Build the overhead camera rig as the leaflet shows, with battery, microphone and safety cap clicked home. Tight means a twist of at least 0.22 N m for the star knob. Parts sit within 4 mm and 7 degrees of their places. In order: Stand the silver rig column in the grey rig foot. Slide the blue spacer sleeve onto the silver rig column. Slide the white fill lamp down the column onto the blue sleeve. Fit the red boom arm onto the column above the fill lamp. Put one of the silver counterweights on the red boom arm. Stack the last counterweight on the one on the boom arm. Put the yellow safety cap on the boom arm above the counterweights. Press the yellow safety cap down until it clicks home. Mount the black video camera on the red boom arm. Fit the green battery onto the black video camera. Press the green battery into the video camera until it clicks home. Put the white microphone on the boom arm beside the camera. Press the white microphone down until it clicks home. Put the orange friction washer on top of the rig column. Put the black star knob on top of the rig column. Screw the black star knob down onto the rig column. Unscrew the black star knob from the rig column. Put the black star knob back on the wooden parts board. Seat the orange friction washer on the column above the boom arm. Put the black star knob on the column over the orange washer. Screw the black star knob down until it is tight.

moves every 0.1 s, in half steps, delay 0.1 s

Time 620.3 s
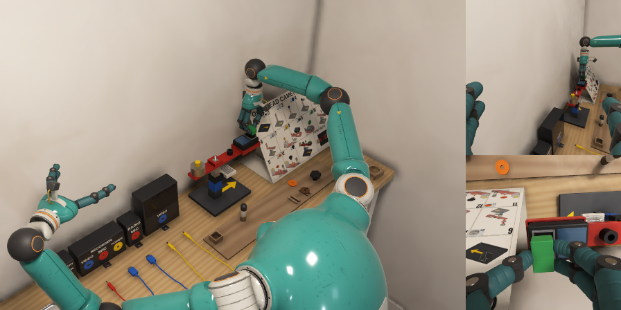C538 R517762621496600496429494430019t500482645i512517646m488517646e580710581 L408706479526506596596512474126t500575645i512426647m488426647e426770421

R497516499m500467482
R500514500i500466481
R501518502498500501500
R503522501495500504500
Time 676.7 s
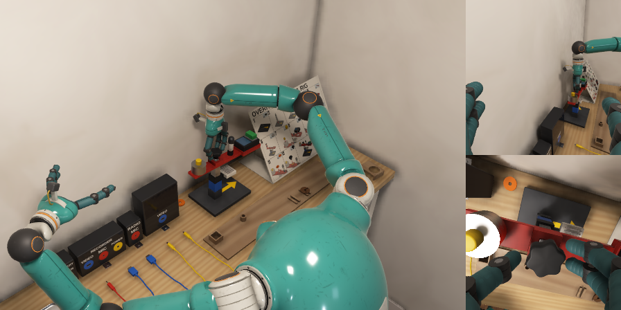C538 R486767590499600499545501589049t500467645i512533646m488532646e560711577 L407708480526507596596511474126t500575645i512426647m488426647e427770421

R502498499500384500500
R503500501500384500500
R501500502500410500500t500505500i500495500m500495500
R501500502500454500500
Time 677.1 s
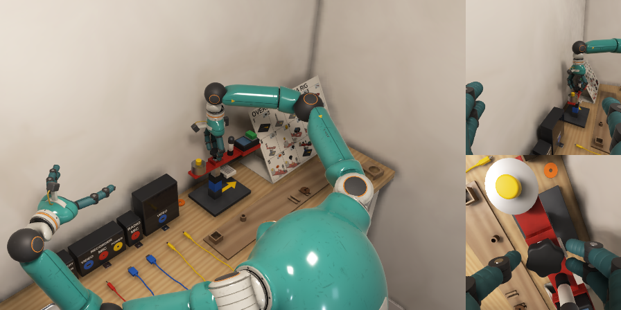C538 R486767590499600500460500592049t500467645i512533646m488532646e560714578 L407707480526507596596511474126t500575645i512426647m488426647e427770421

R500500500500486500500t500505500i500495500
Rt500505500i500495500m500495500
Rt500505500i500495500
Rt500505500i500495500m500496500
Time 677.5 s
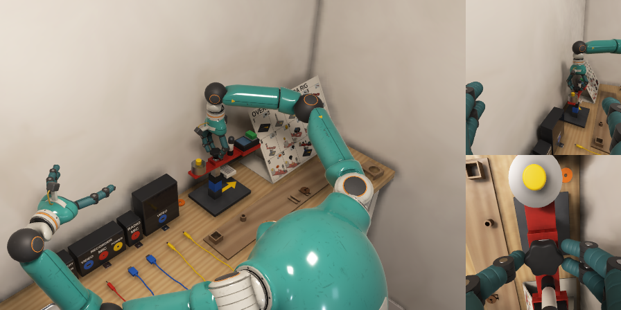C538 R486767590498600500434499575038t500473645i512527646m488527646e560715579 L407707480526507596596511474126t500575645i512426647m488426647e427770421

Rt500499500i500495500m500500501
R500500500500526500500t500501500i500499500m500499500
R499500498500572500500t500513496i500492498m500491498e498490496
R497500499500604500500t500524491i500485495m500483494
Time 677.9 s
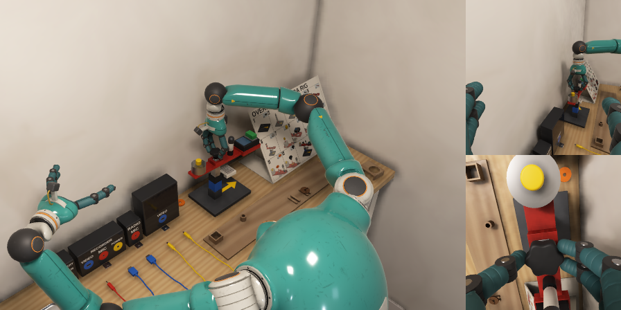C538 R486767590499600500440499580034t500473646i512523647m488526647e560714579 L407707480526507596596511474126t500575645i512426647m488426647e427770421

R498500501500614500500e497484493
R498500501500616500500i500483494m500482494
R500498500500616500500t500522491m500481494
R500498500500616500500i500482494
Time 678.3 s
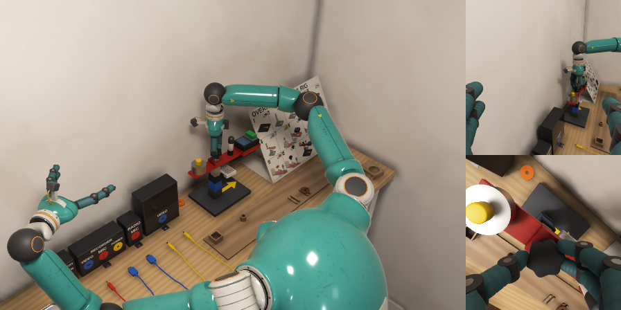C538 R486767590499600500517501599030t500477645i512523646m488525646e560711577 L407707480526506596596511474126t500575645i512426647m488426647e427770421

R498498501500616500500t500523491
R498498501500616500500m500480494e497482493
R500498500500616500500t500524490i500481493m500480493
R500498500502616499500m500479493
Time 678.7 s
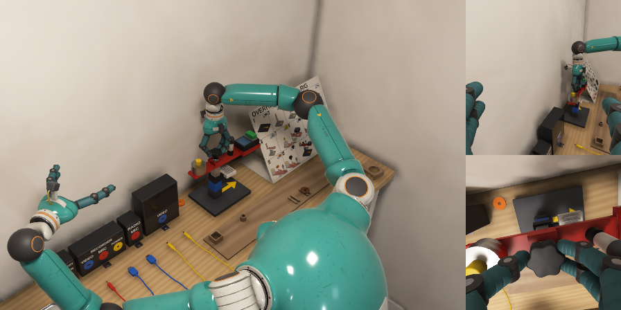C538 R486767590499600499580501559030t500477645i512523646m488525646e559709576 L407707480526507596596511474126t500575645i512426647m488426647e427770421

R500498500502616499500t500525490i500480493
R500498500500614500500m500478493
R501498502500616500500t500526489e498482490
R501498502500616500500i500479492m500477492
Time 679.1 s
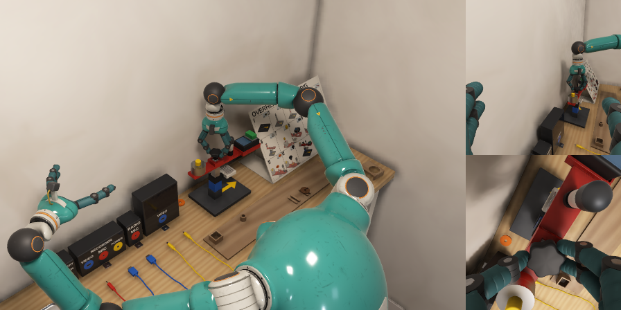C538 R486767590499600499594501467030t500477645i512522646m488525646e559706575 L407707480526506596596511474126t500575645i512426647m488426647e426770421

R500498500502616499500t500527488
R501498502502616499500i500478492
R503498501502616499500t500528487m500476491e499480487
R503498501500616500500i500477491
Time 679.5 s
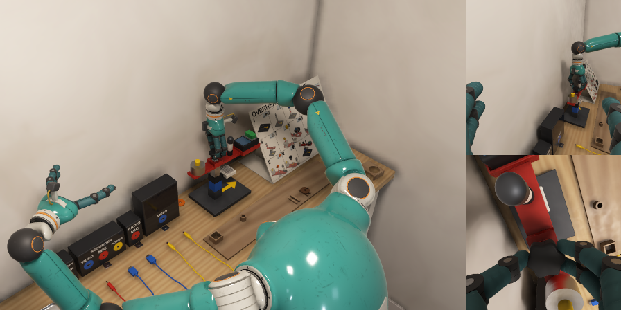C538 R486767591499600499546500411030t500477645i512522646m488525646e558703573 L407707480526507596596511474126t500575645i512426647m488426647e426770421

R500498500502616499500
R502498499502616499500
R502498499502616499500
R503498501502616499500e494476483
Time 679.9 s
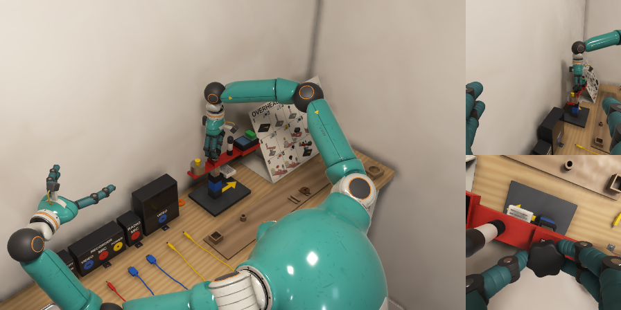C538 R486767591499600499452498413029t500477645i512522646m488524646e558699571 L407707480526507596596511474126t500575645i512426647m488426647e427770421

R502498499502616499500
R502498499502592499500t500515495i500488497m500488497
R502498499502546499500t500501500i500500501m500499500
R501498502499514498500t500499500i500501500m500501500
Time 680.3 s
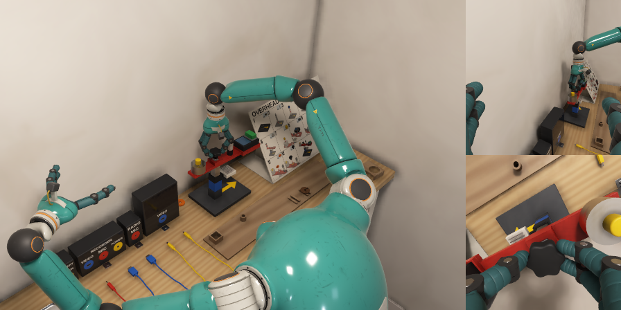C538 R486767590498600499403498474030t500477645i512522646m488524646e557695568 L407707480526506596596511474126t500575645i512426647m488426647e426770421

R501498502499502498500t500498500i500502500m500502500
Rt500497499i500503499m500503499
Rt500492500i500508500m500507500
Ri500509500m500506500
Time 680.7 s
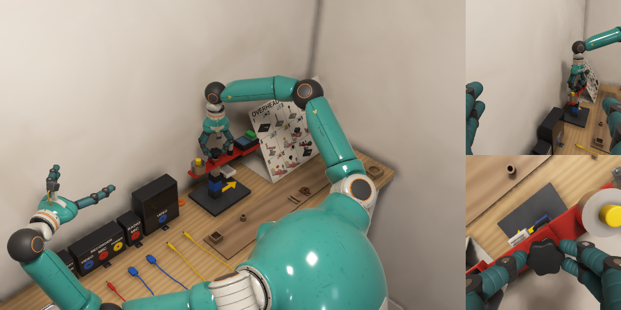C538 R486767590499600499402498480035t500474646i512525647m488527647e556695567 L407707480526507596596511474126t500575645i512426647m488426647e426770421

Ri500506500m500503500
Ri500502500m500501500
R499502498500486500500
R500504500500446500500
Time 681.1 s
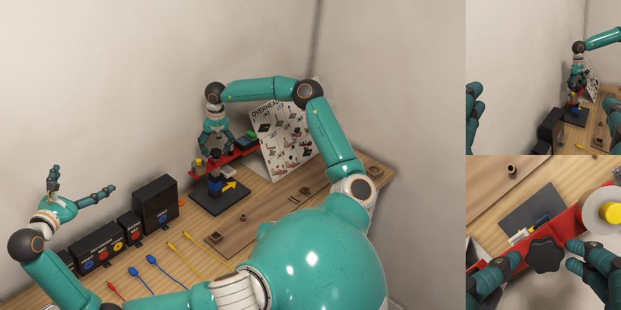C538 R486767591499600499402499480049t500467646i512533647m488532646e556695567 L407707480526507596596511474126t500575645i512426647m488426647e426770421

R501504502500408500500
R498502501500392500500
R498500501498390501500
R498498501498390501500
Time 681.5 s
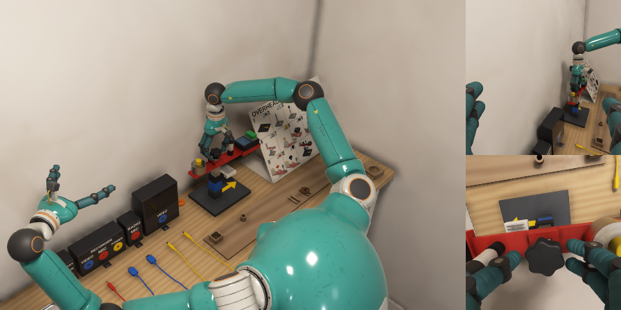C538 R486768591499600500429499429049t500467646i512533647m488532646e557698570 L407707480526507596596511474126t500575645i512426647m488426647e426770421

R498500501500392500500e503512507
R498500501500390500500
R497500499500390500500
R499502498500390500500
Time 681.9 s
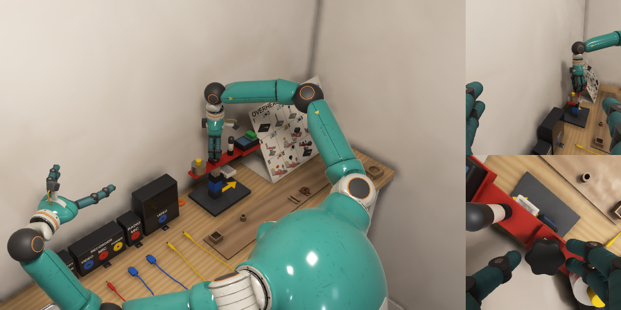C538 R486767591499600499493499400049t500467646i512533647m488532646e558701572 L407707480526507596596511474126t500575645i512426647m488426647e426770421

R497500499500390500500
R497498499498390501500e502512505
R499498498498390501500
R499500498500392500500
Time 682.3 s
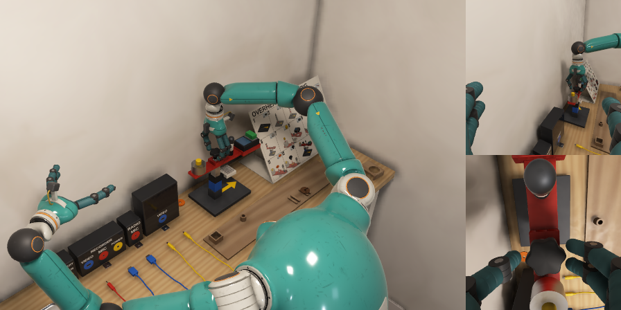C538 R486767591499600499576500435049t500467646i512533647m488532646e558705574 L407707480526507596596511474126t500575645i512426647m488426647e427770421

R500502500500392500500
R499500498500390500500
R501500497501390502500e505508506
R501500497500390500500
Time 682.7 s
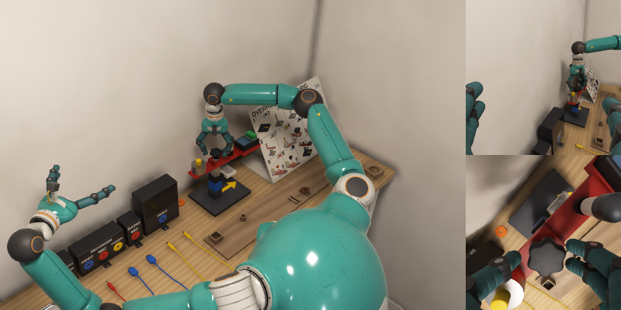C538 R485767590499600499599501512049t500467646i512533647m488532646e559708576 L407708480526507596596511474126t500575645i512426647m488426647e427770421

R502500499500390500500
R500500500498390501500
R500500500498390501500
R500500500500390500500e501506502
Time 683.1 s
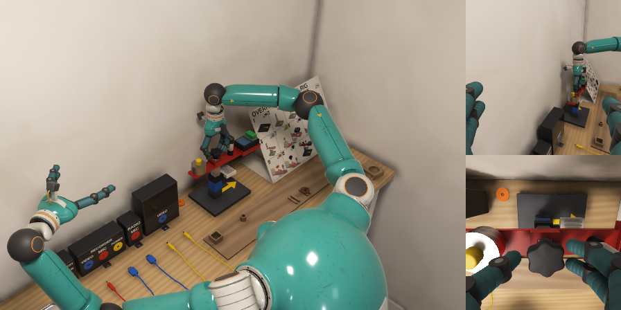C538 R486767590499600500567501574049t500467646i512533647m488532646e560711577 L407707480526507596596511474126t500575645i512426647m488426647e427770421

R502500499500390500500
R501498497500390500500
R502502499500392500500
R501500502500392500500
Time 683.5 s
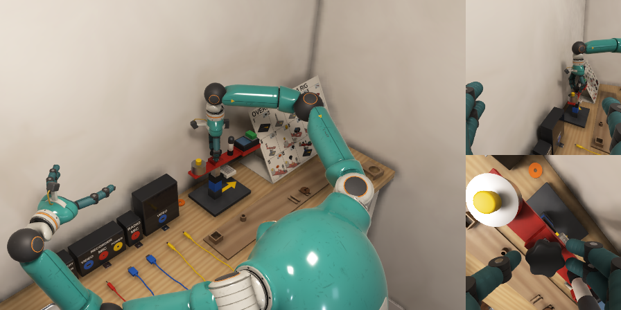C538 R486767590499600499480500598049t500467646i512533647m488532646e560713578 L407707480526507596596511474126t500575645i512426647m488426647e427770421

R501500502500404500500t500505500i500495500m500495500
R500500500500442500500
R500500500500478500500t500505500i500495500m500495500
Rt500505500i500495500m500495500
